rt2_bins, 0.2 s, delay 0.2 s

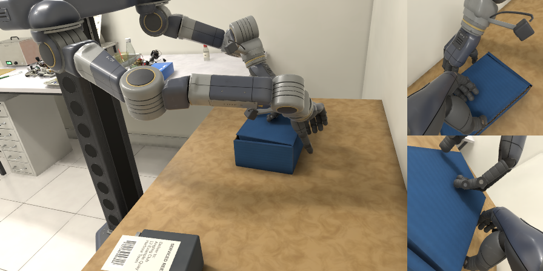R 666 -17 818, 27 19 -94, -15 98 16, 65, tips 15 6 124, 20 87 126, 4 87 125, -12 87 122, -28 89 109. L 528 7 868, -21 -17 -96, -97 19 17, 41, tips 15 -16 124, 21 -76 125, 5 -68 123, -12 -73 119, -27 -81 109. Base. Camera 788 -777 1246, -45 77 -46, 89 44 -12

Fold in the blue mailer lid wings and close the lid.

0 128 128 128 128 128 128 83 128 128 128 128 128 128 128 128 128 128 128 128 128 128 128 134 128 146 129 119 127 112 128 128 128 128 131 127 128 129 127 127 130 128 128 128 128 128 128 128
